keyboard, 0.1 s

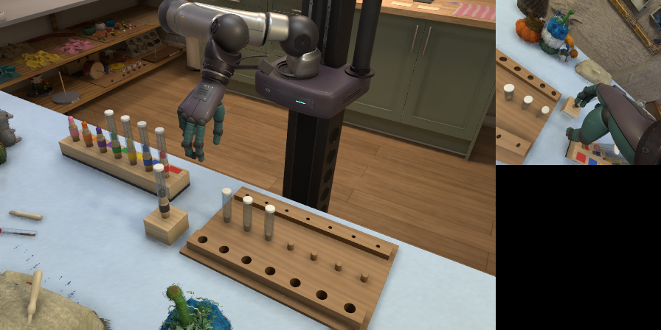R -81 474 722, -2 100 1, -51 0 -86, 53, tips 15 12 124, 24 81 125, 6 81 125, -10 40 66, -21 39 60. Base. Camera 666, 1 58 81, 100 -1 0

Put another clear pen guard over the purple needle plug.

> d19 f5 s12 x1
